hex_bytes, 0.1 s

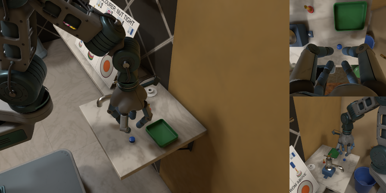R -40 612 515, 1 100 0, -23 0 -97, 37, tips 0 -28 158, 29 0 157, 0 28 157, -28 0 157. Camera 705, 1 69 72, 100 -1 0

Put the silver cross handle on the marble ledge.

7C778D705800800800C45800800800800800800800800800800800800
